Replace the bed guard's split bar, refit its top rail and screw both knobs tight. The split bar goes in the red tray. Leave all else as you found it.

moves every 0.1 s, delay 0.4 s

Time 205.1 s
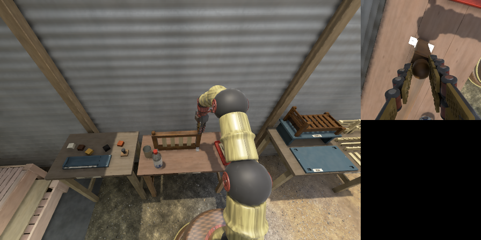C547 R533714420500600500546500411026e537580336

R500501500500558501500
R500501500501558501500
R500501500501559501500
R500501500501559501500
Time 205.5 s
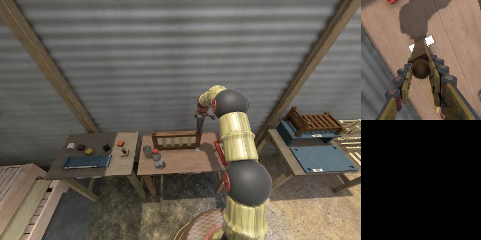C547 R533714420501600500455500411026e537580337

R500501500501558501500
R500501500501558501500
R500501500501558501500
R500501500501558501500
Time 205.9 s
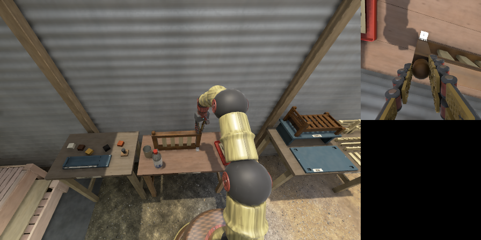C547 R533714420501600500404501473026e537580337

R501501500501559501500
R501501500501559501500
R501501500501558501500
R501501500502558501500
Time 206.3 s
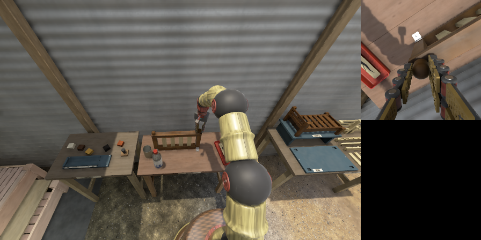C547 R533714420501600499415501553026e537581337

R501501500502559501500
R501501499502559501500
R501501499502558500500
R501501499501558500500
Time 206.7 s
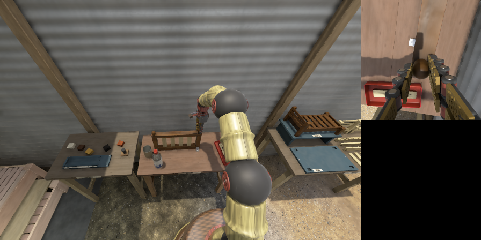C547 R533714420501600499482501598026e537581337

R501501499501557500500
R501501499501548500500
R501501499501536500510
R501501499501520500500
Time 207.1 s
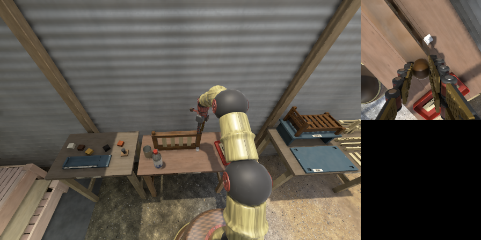C547 R533714420500600499561501580026e537581336

hold
R501501499500500500500
R501499498500497500500
R501497499501491500500
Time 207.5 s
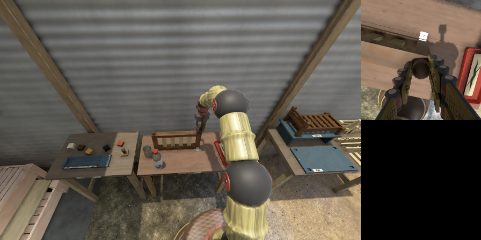C547 R533714420500600500595500530026e537580336

R500497498501483500500
R500497499500467499500
R500498499500452499500
R500498500500444500500
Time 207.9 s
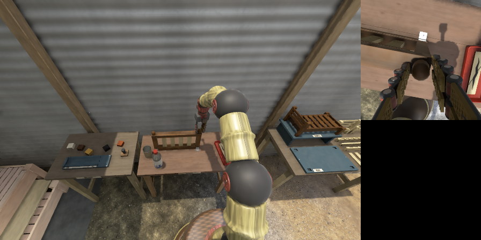C547 R533715419500600500595501531036e537581336

R501499499500442500500
R501498499501442500500
R501498498500442500500
R500497499500442500500
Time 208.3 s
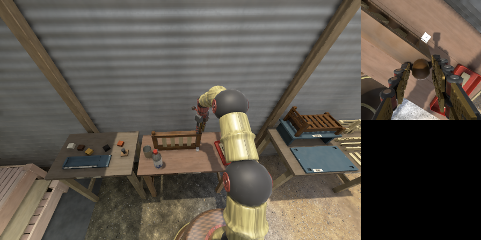C547 R533714419500600500566500575036e537580336

R500498500500443499500
R500498499501443499500
R501498499500442500500
R501498499500442500500
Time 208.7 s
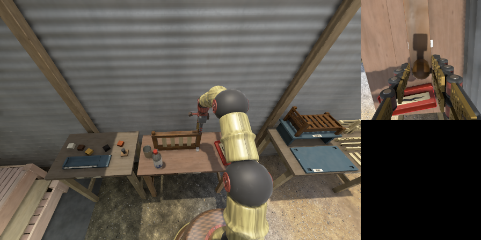C547 R533714419500600500499500600036e537580336

R501499500500442500500
R500499499500443500500
R500498499500443499500
R501497499501442499500
